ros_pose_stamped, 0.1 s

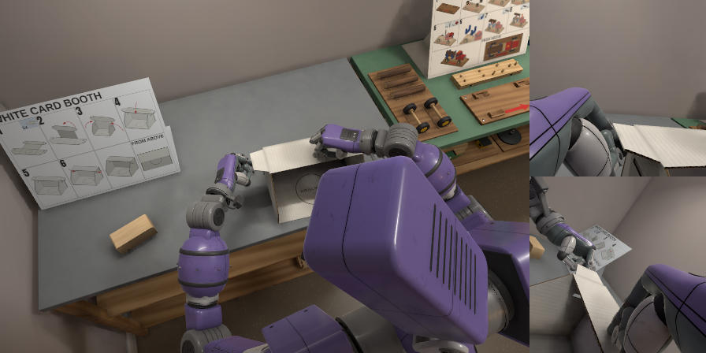R 527 -72 164, 34 35 -88, 60 64 48, 0, tips 21 43 80, 18 43 123, 6 44 74, -10 40 66. L 574 87 136, 14 -79 -60, -95 6 -31, 0, tips 21 -44 80, 17 -47 124, 6 -43 75, -10 -40 66. Base. Camera 97 249 960, 46 -18 -87, -40 -92 -1
right_pose: {position: {x: 0.5272, y: -0.0724, z: 0.1636}, orientation: {x: 0.358, y: 0.900, z: 0.230, w: 0.095}}
right_gripper: {position: 0.0000}
right_thumb: {thumb_x: 0.0207, thumb_y: 0.0435, thumb_z: 0.0804}
right_index: {index_x: 0.0180, index_y: 0.0433, index_z: 0.1229}
right_middle: {middle_x: 0.0063, middle_y: 0.0438, middle_z: 0.0741}
right_ring: {ring_x: -0.0099, ring_y: 0.0402, ring_z: 0.0662}
left_pose: {position: {x: 0.5740, y: 0.0871, z: 0.1364}, orientation: {x: 0.562, y: -0.695, z: 0.394, w: 0.214}}
left_gripper: {position: 0.0000}
left_thumb: {thumb_x: 0.0209, thumb_y: -0.0444, thumb_z: 0.0801}
left_index: {index_x: 0.0172, index_y: -0.0474, index_z: 0.1244}
left_middle: {middle_x: 0.0058, middle_y: -0.0433, middle_z: 0.0748}
left_ring: {ring_x: -0.0100, ring_y: -0.0402, ring_z: 0.0660}
base: {forward: 0.0000, left: 0.0000, turn_left: 0.000}

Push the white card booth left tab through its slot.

right_pose: {position: {x: 0.5285, y: -0.0714, z: 0.1523}, orientation: {x: 0.359, y: 0.901, z: 0.224, w: 0.090}}
right_thumb: {thumb_x: 0.0208, thumb_y: 0.0438, thumb_z: 0.0802}
right_index: {index_x: 0.0170, index_y: 0.0453, index_z: 0.1239}
right_middle: {middle_x: 0.0061, middle_y: 0.0440, middle_z: 0.0743}
left_pose: {position: {x: 0.5738, y: 0.0786, z: 0.1412}, orientation: {x: 0.557, y: -0.657, z: 0.425, w: 0.277}}
left_thumb: {thumb_x: 0.0209, thumb_y: -0.0445, thumb_z: 0.0801}
left_index: {index_x: 0.0172, index_y: -0.0484, index_z: 0.1244}
left_middle: {middle_x: 0.0058, middle_y: -0.0437, middle_z: 0.0751}
left_ring: {ring_x: -0.0100, ring_y: -0.0402, ring_z: 0.0662}
